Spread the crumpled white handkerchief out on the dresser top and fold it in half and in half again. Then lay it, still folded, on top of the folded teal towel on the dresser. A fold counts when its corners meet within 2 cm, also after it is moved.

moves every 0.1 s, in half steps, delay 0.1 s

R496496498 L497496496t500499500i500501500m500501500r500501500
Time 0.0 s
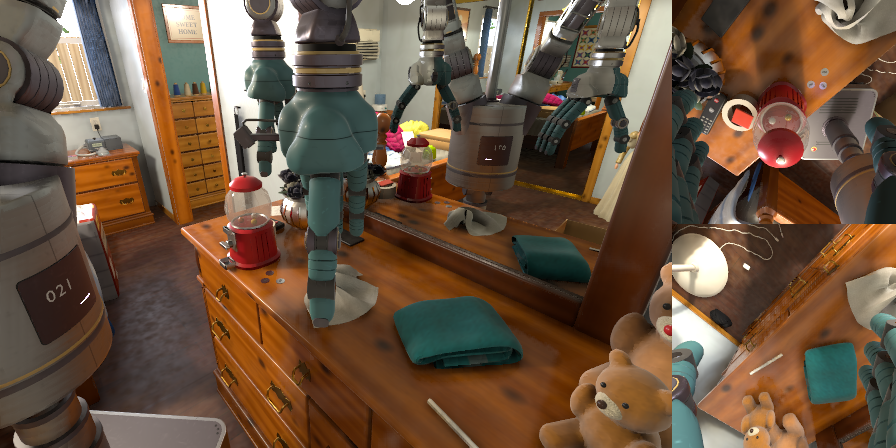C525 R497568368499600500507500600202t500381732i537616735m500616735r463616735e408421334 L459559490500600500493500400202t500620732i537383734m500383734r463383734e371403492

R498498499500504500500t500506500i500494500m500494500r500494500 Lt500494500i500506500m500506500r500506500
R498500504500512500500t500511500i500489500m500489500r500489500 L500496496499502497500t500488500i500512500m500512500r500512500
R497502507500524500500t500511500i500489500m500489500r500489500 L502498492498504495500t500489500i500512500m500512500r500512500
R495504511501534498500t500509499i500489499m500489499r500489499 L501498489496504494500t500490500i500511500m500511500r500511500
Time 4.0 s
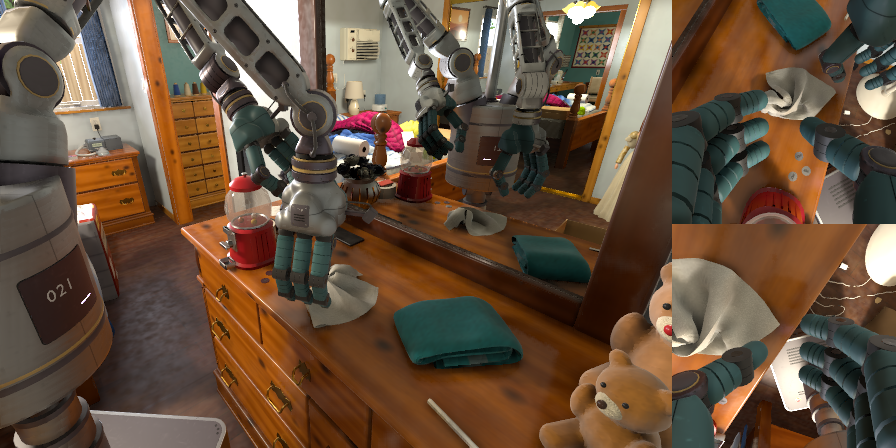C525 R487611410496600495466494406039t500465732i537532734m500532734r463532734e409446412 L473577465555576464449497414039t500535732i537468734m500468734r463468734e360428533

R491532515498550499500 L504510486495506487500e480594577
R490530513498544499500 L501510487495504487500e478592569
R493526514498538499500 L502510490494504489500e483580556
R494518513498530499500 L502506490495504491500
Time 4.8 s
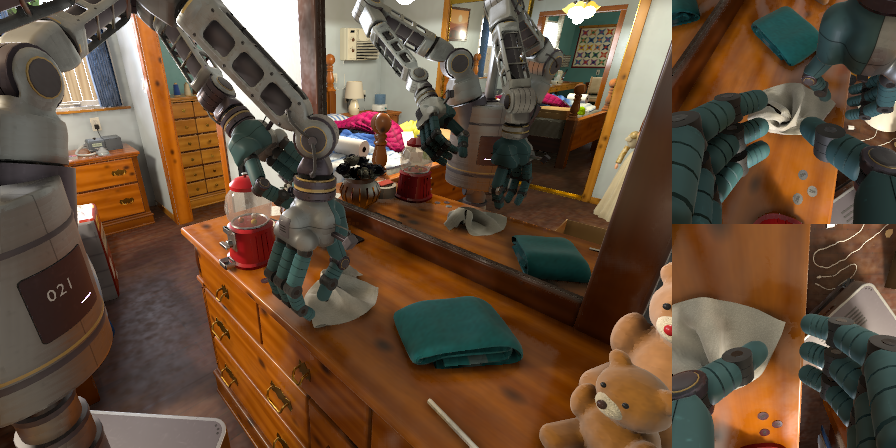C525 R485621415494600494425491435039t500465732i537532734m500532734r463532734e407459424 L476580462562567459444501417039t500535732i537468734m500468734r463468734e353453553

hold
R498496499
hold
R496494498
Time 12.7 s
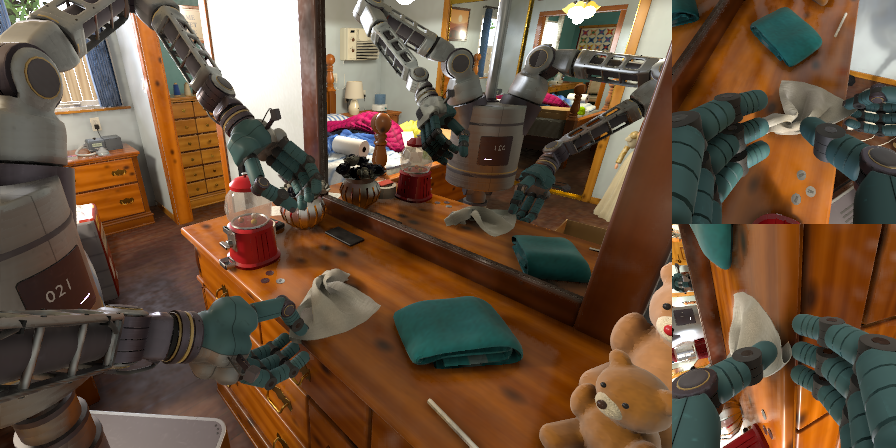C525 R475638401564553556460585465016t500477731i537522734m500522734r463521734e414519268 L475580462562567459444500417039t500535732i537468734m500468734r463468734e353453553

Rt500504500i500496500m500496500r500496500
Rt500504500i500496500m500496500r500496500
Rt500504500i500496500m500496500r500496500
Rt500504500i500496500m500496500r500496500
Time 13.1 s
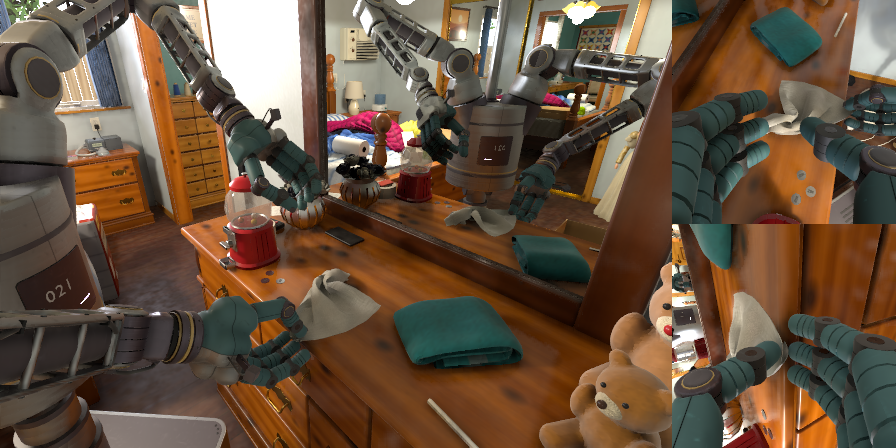C525 R475638401564553556460585465007t500482731i537517734m500517734r463516734e414519268 L475580462562567459444500417039t500535732i537468734m500468734r463468734e353453553

Rt500504500i500496500m500496500r500496500
Rt500504500i500496500m500496500r500495500
Rt500504500i500496500m500496500r500495500
Rt500505500i500496500m500495500r500495500
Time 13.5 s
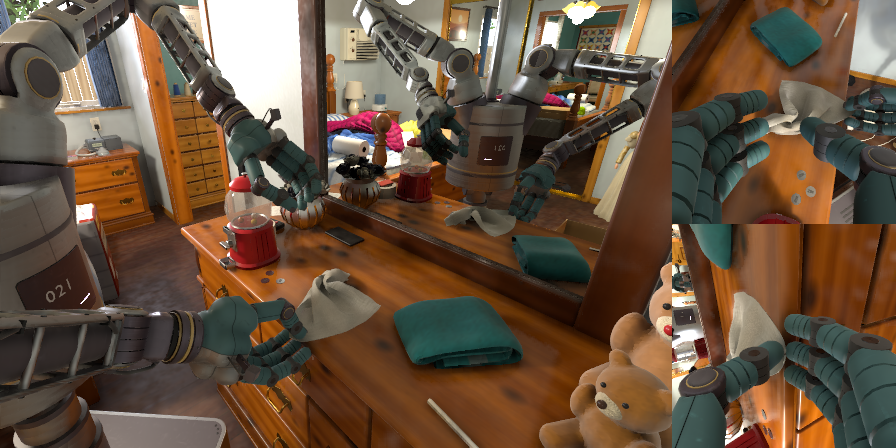C525 R475638401564553556460585465001t500485732i537512734m500514735r463511734e414519268 L475580462562567459444500417039t500535732i537468734m500468734r463468734e353453553

Rt500505500i500496500m500494500r500495500
Rt500501499i500496500m500498499r500496500
Ri500496500
Rt500506498i500500499m500494498r500499500
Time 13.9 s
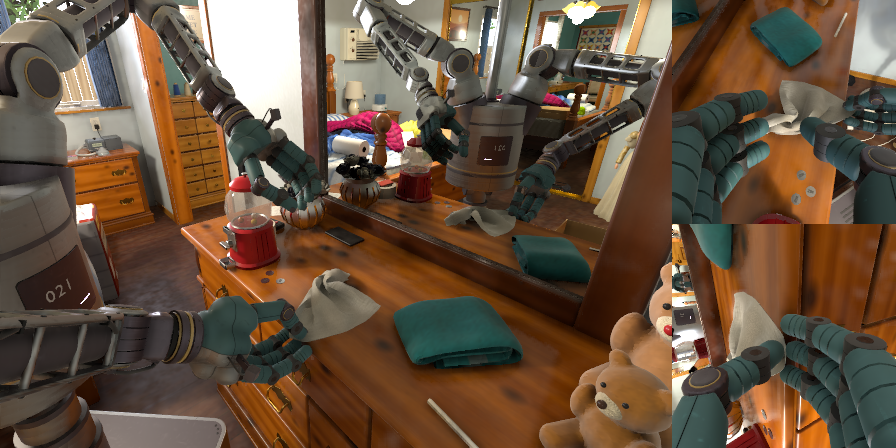C525 R475638401564553556460585465001t500485732i537507734m500514735r463506734e414519268 L475580462562567459444500417039t500535732i537468734m500468734r463468734e353453553

Rt500510497i500499499m500492498r500498499
Rt500513495i500498498m500490497r500496498
Ri500498499m500491496r500497498
Rt500507497i500501500m500492497r500500499
Rt500506498r500501500
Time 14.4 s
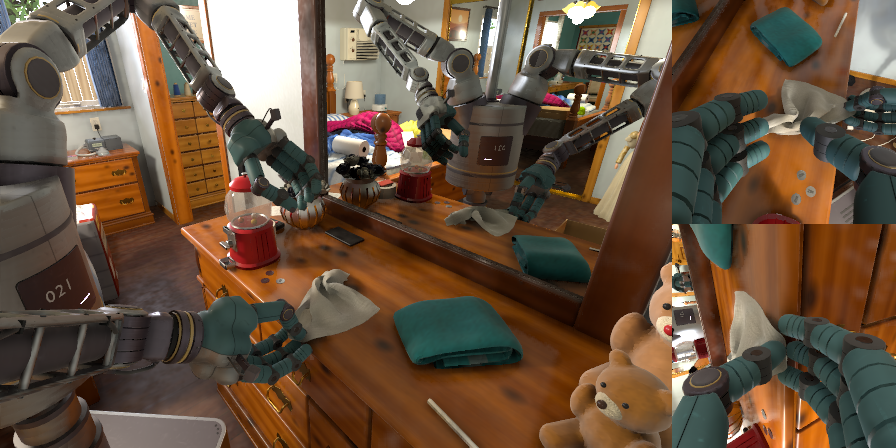C525 R474638401564553556460585465000t500488732i537506733m500515736r463503733e414519268 L475580462562567459444500417039t500535732i537468734m500468734r463468734e353453553

Ri500501501
Rt500507497
Rt500508497i500499500m500491497
Rm500490497r500499500
Rt500509496m500490496
Rt500510496i500498499m500489496
Rr500498499
Rt500511495
Rm500488496
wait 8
R498490499
R498474499498500504500
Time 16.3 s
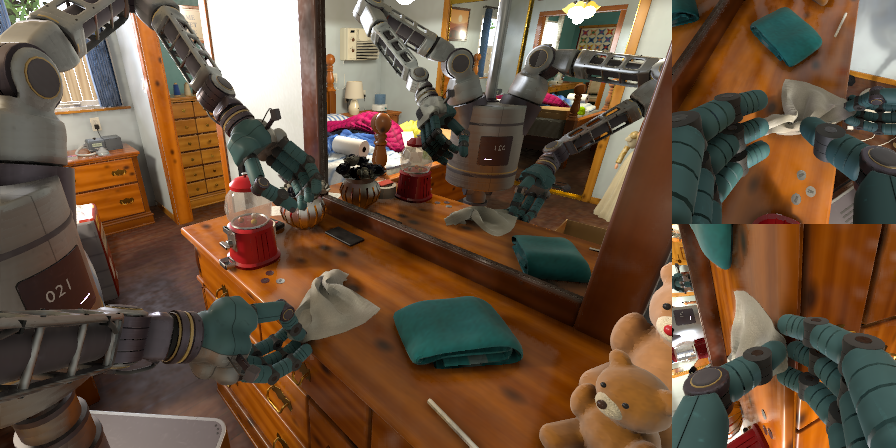C525 R474638401564553556460585465000t500488732i537505733m500516737r463502732e414519268 L475580462562567459444500417039t500535732i537468734m500468734r463468734e353453553

R500454500495500506500
R504430502491502509500e535384539
R507412508490502513500
R516404514488504516500
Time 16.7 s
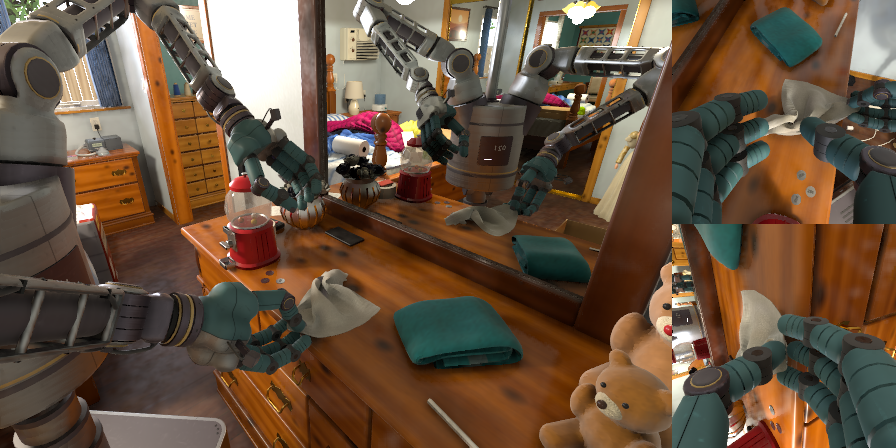C525 R475628401562558553456581462000t500489732i537505733m500516737r463502732e420497274 L475580461562567459444500417039t500535732i537468734m500468734r463468734e353453553

R521404516484506519500
R524408520484508519500
R527410524487508518500
R527416522488508516500
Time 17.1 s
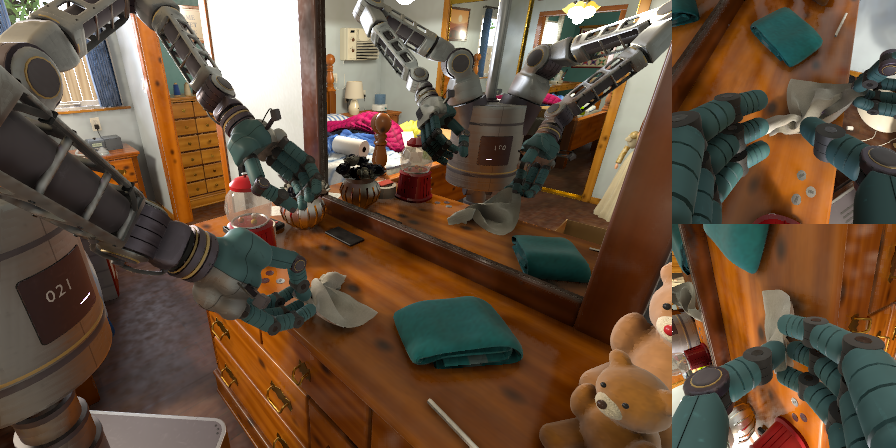C525 R479611404556570545445572457000t500489732i537505733m500516737r463502732e422469288 L475580462562567459444500417039t500535732i537468734m500468734r463468734e353453553

R526422519488508516500e479376596
R524426520488508516500e473396587
R520434518490508513500e472414578
R517444515490506511500e475430572
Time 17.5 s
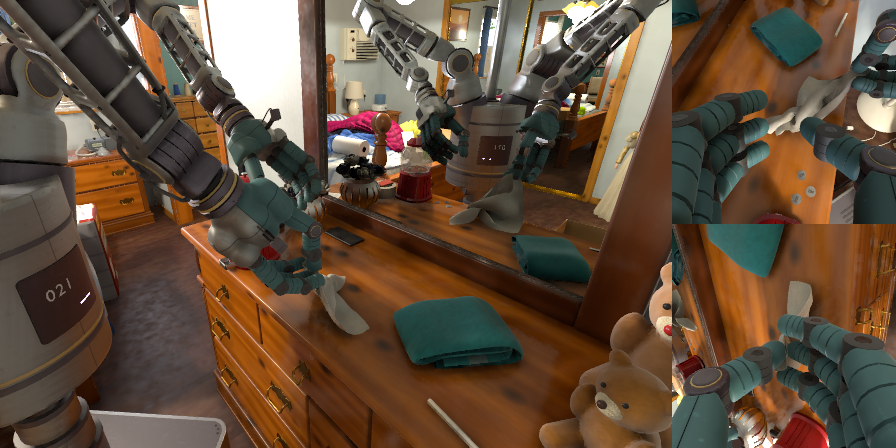C525 R484596407549580536434561455000t500489732i537505733m500516737r463502732e418442306 L475580462562567459444500417039t500535732i537468734m500468734r463468734e353453553

R515450511491506509500e478442565
R515452511494506508500e477448562
R516452512494506508500e478456556
R517452510494504508500e485470542
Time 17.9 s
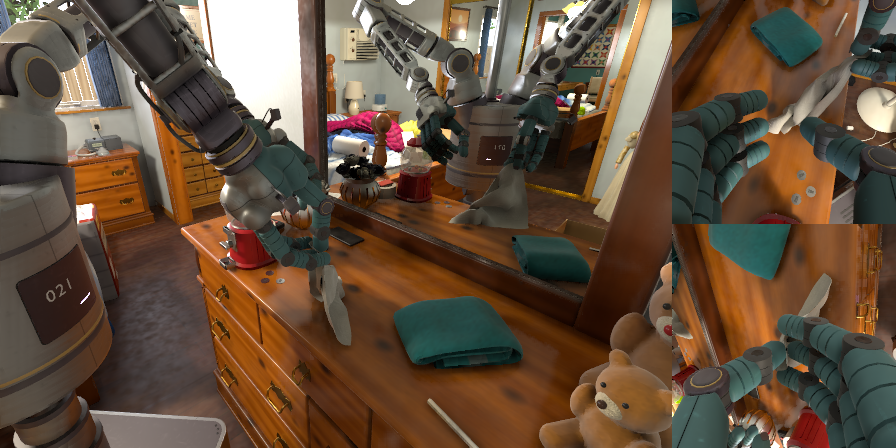C525 R488586410544585529428553455000t500489732i537505733m500516737r463502732e412429319 L475580462562567459444500417039t500535732i537468734m500468734r463468734e353453553

R516454512494504508500e494488517
R515456509494506508500e504506495
R514458509493506510500e512520484
R523444513492508512500e518522486
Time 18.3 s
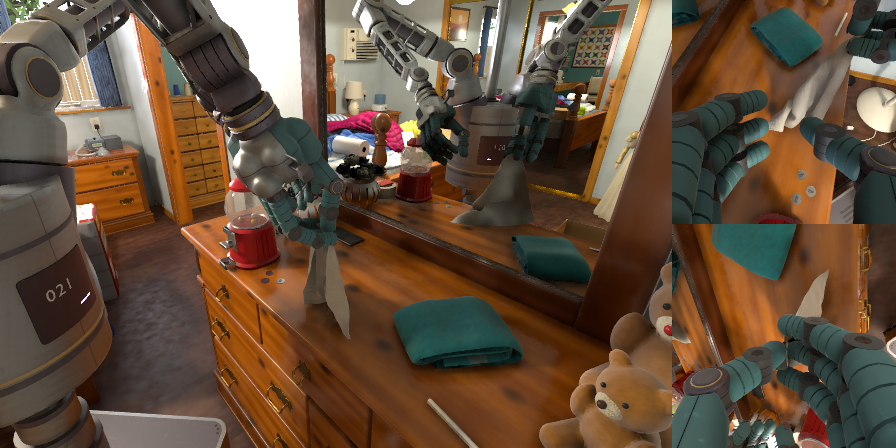C525 R492576413538590523422545456000t500489732i537505733m500516737r463502732e409425322 L475580462562567459444500417039t500535732i537468734m500468734r463468734e353453553

R533422520492510516500
R538406527491510520500
R540404528490512522500
R540408528490512522500
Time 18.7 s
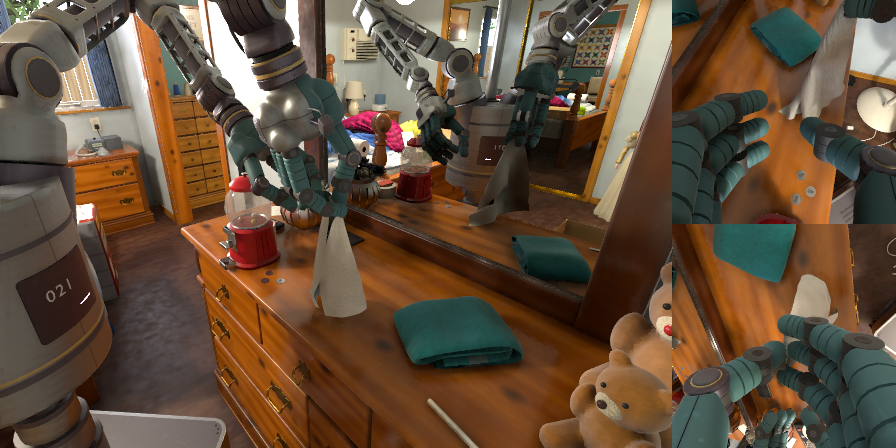C525 R499559418527595514414531459000t500489732i537505733m500516737r463502732e414429325 L475580462562567459444500417039t500535732i537468734m500468734r463468734e353453553

R537414524492512518500
R529430518491510514500
R522448510494508508500
R514470504496504503500
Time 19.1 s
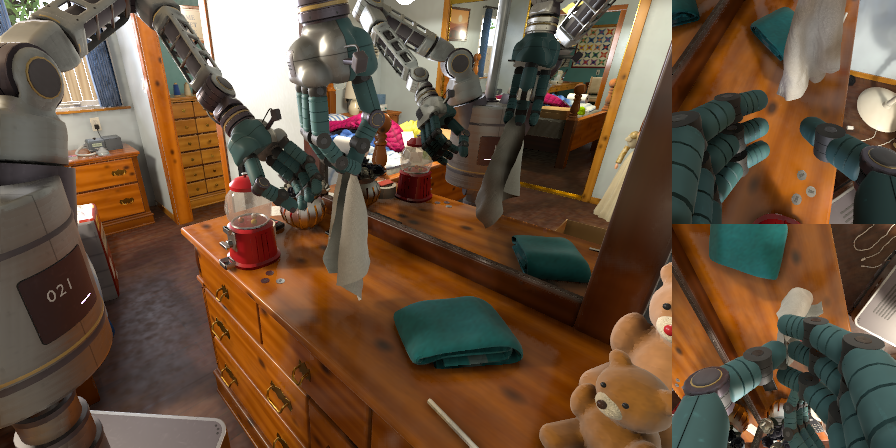C525 R505544423515599507408516463000t500489732i537505733m500516737r463502732e419433334 L475580462562567459444500417039t500535732i537468734m500468734r463468734e353453553

R505488498498502499500
hold
R498498495
hold
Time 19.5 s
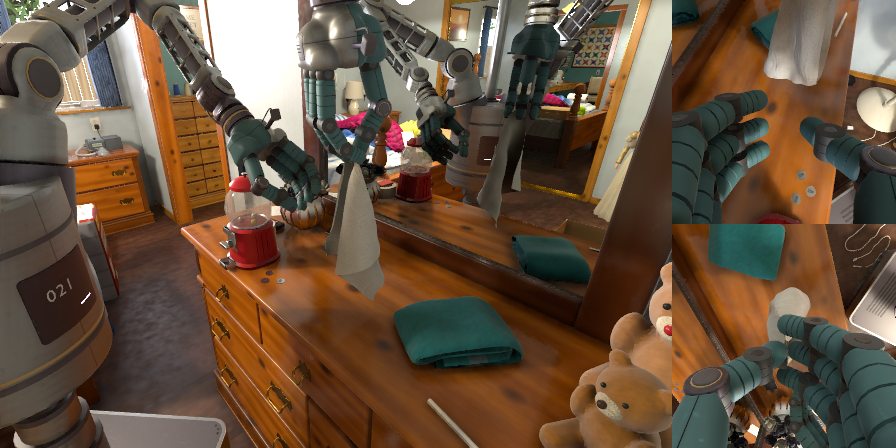C525 R507540424512599505408513464000t500489732i537505733m500516737r463502732e421434337 L475580462562567459444500417039t500535732i537468734m500468734r463468734e353453553

hold
hold
R500498496
hold
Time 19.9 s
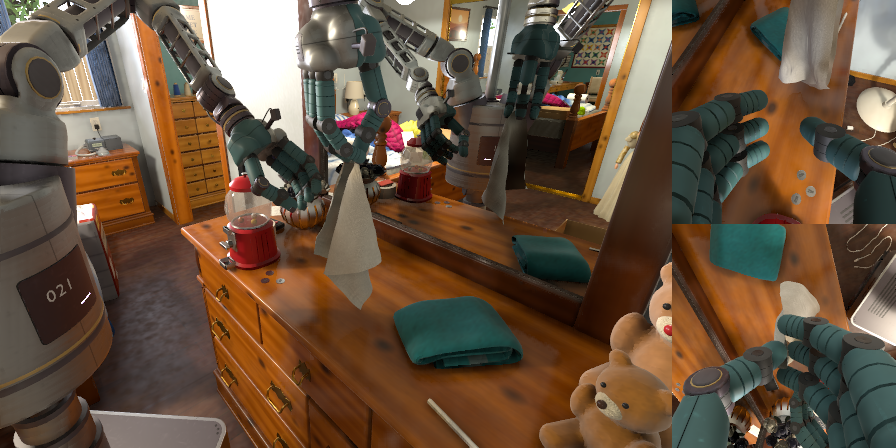C525 R507540424513599505408514464000t500489732i537505733m500516737r463502732e420434337 L475580462562567459444500417039t500535732i537468734m500468734r463468734e353453553

hold
hold
hold
hold
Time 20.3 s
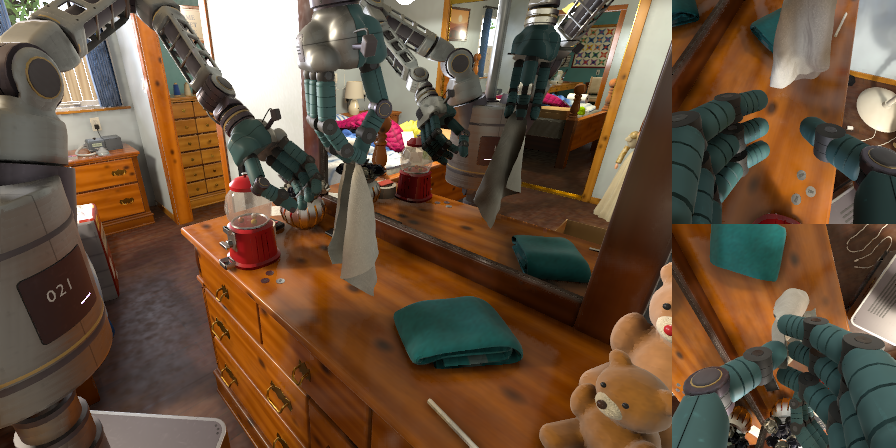C525 R507540423513599505408514465000t500489732i537505733m500516737r463502732e421434337 L475580462562567458444500417039t500535732i537468734m500468734r463468734e353453553

hold
hold
hold
hold
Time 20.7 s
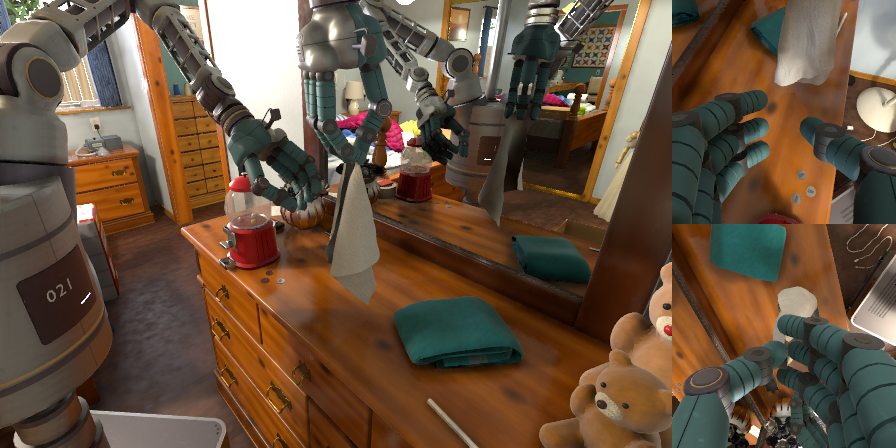C525 R507540423513599505408514465000t500489732i537505733m500516737r463502732e421434337 L475580462562567458444500417039t500535732i537468734m500468734r463468734e353453553

hold
hold
hold
hold
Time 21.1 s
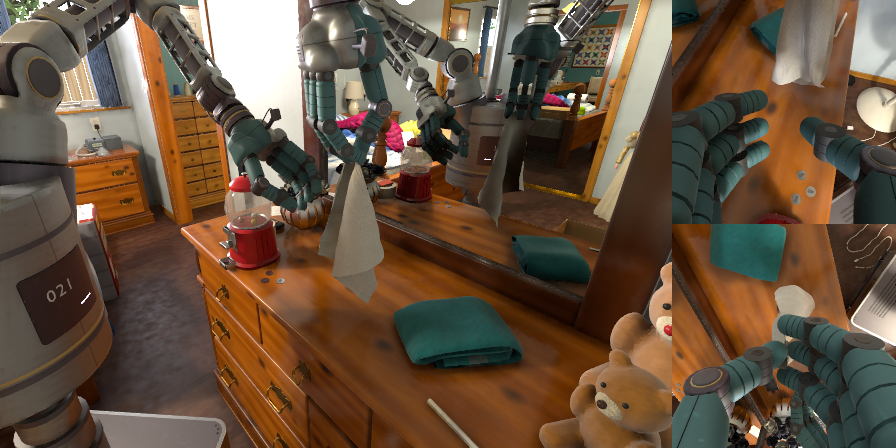C525 R507540423513599505408514465000t500489732i537505733m500516737r463502732e421434337 L475580462562567458444500417039t500535732i537468734m500468734r463468734e353453553

hold
hold
hold
hold
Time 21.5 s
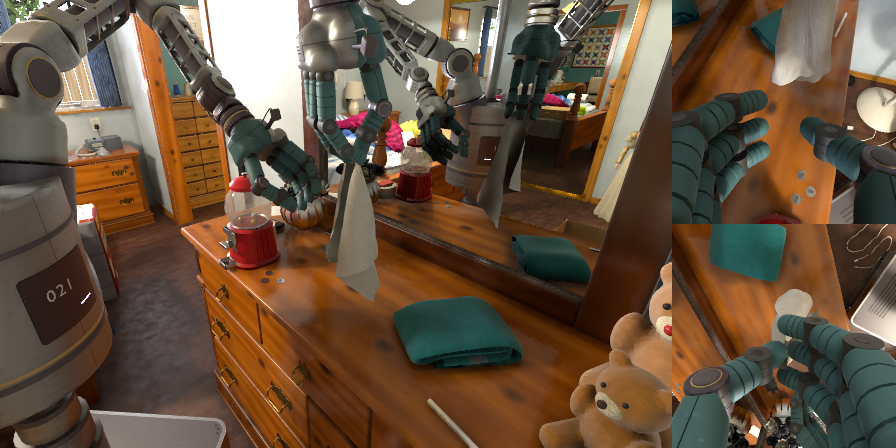C525 R507540423513599505408514465000t500489732i537505733m500516737r463502732e421434337 L475580462562567458444500417039t500535732i537468734m500468734r463468734e353453553

hold
hold
hold
hold
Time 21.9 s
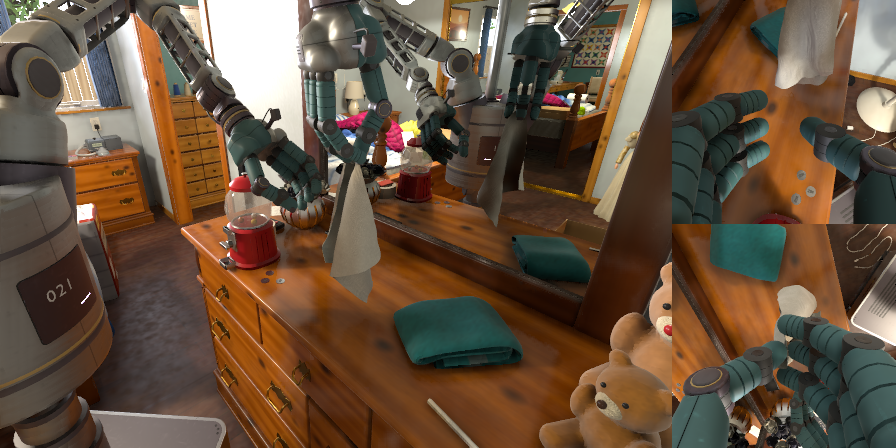C525 R507540423513599505408514465000t500489732i537505733m500516737r463502732e421434337 L475580462562567458444500417039t500535732i537468734m500468734r463468734e353453553

hold
hold
hold
hold
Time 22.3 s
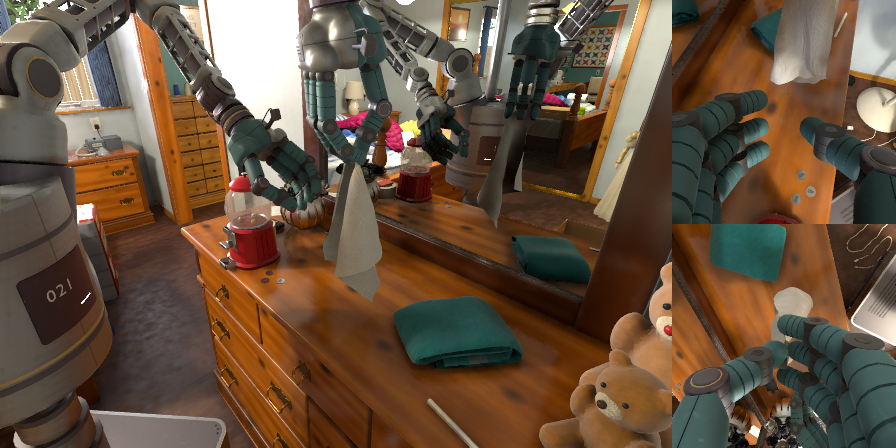C525 R507540423513599505408514465000t500489732i537505733m500516737r463502732e421434337 L475580462562567458444500417039t500535732i537468734m500468734r463468734e353453553

hold
hold
hold
hold
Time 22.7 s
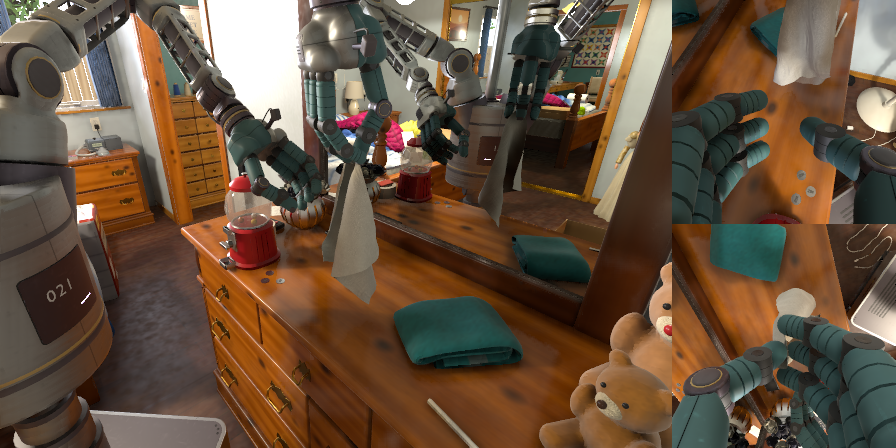C525 R507540423513599505408514465000t500489732i537505733m500516737r463502732e421434337 L475580462562567458444500417039t500535732i537468734m500468734r463468734e353453553

hold
hold
hold
hold
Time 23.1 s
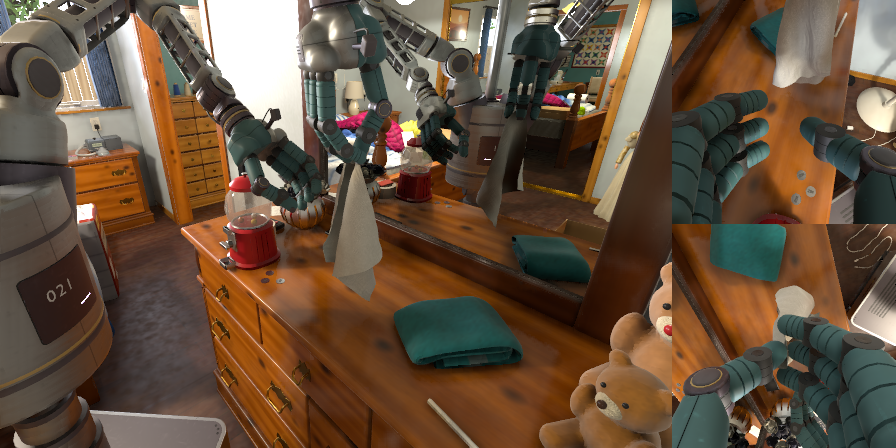C525 R507540423513599505408514465000t500489732i537505733m500516737r463502732e421434337 L475580462562567458444500417039t500535732i537468734m500468734r463468734e353453553

hold
hold
hold
hold
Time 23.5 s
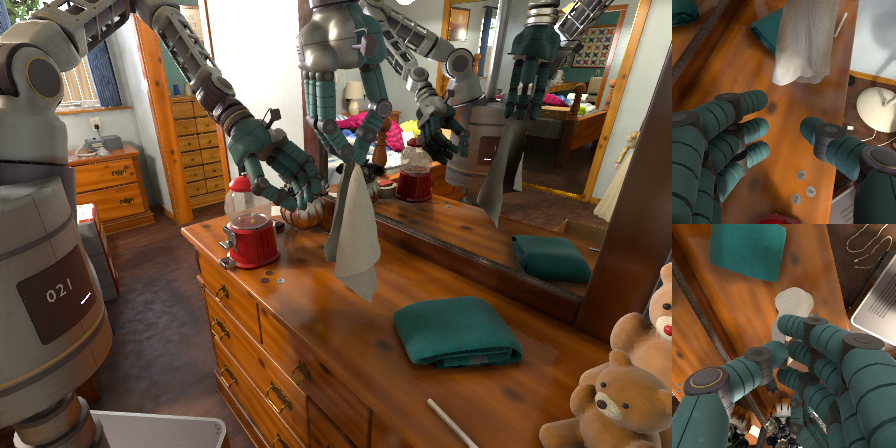C525 R507540423513599505408514465000t500489732i537505733m500516737r463502732e421434337 L475580462562567458444500417039t500535732i537468734m500468734r463468734e353453553

hold
hold
hold
hold
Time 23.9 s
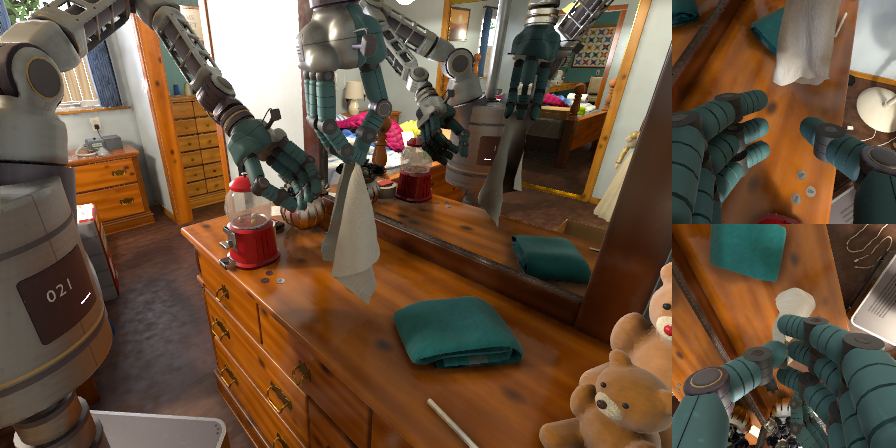C525 R507540423513599505408514465000t500489732i537505733m500516737r463502732e421434337 L475580462562567458444500417039t500535732i537468734m500468734r463468734e353453553

hold
hold
hold
hold
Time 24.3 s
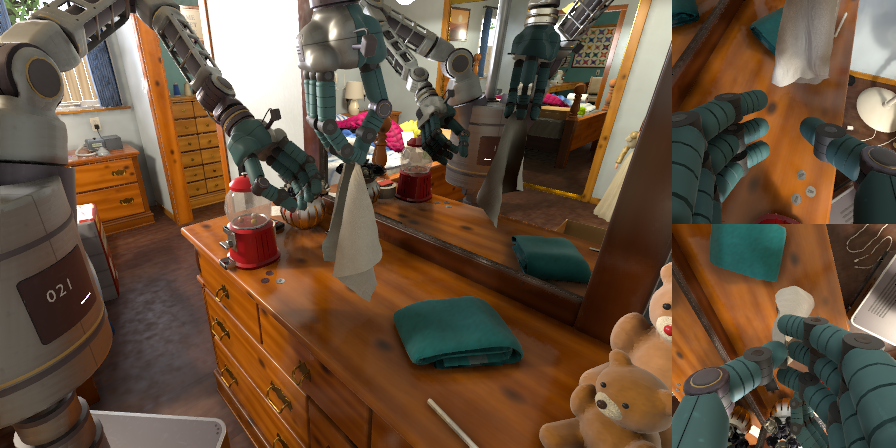C525 R507540423513599505408514465000t500489732i537505733m500516737r463502732e421434337 L475580462562567458444500417039t500535732i537468734m500468734r463468734e353453553

hold
hold
hold
hold
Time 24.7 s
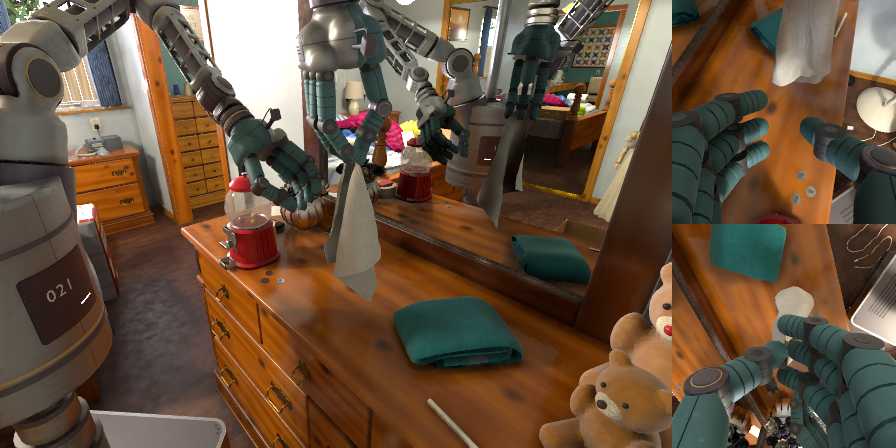C525 R507540423513599505408514465000t500489732i537505733m500516737r463502732e421434337 L475580462562567458444500417039t500535732i537468734m500468734r463468734e353453553

hold
hold
hold
hold
